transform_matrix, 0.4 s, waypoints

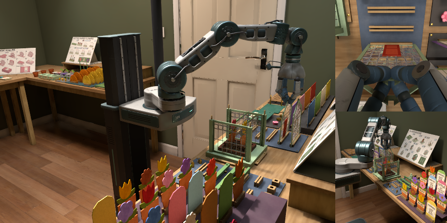R 572 251 188, 0 -1 -100, 70 71 0, 4, tips 0 -12 157, 12 0 157, 0 11 157, -11 0 157. Base. Camera 868 -980 552, -58 75 -32, 80 60 -4
matrix: -0.712 0.702 0.004 0.572 0.702 0.712 -0.006 0.251 -0.006 -0.002 -1.000 0.188; gripper: 0.004; thumb: 0.000 -0.012 0.157; index: 0.012 0.000 0.157; middle: 0.000 0.011 0.157; ring: -0.011 0.000 0.157
base: 0.000 0.000 0.000

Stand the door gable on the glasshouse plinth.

matrix: -0.712 0.703 0.004 0.572 0.703 0.712 -0.005 0.250 -0.007 -0.001 -1.000 0.193; gripper: 0.000; thumb: 0.000 0.013 0.140; index: -0.024 0.000 0.128; middle: 0.000 -0.023 0.129; ring: 0.026 0.000 0.127
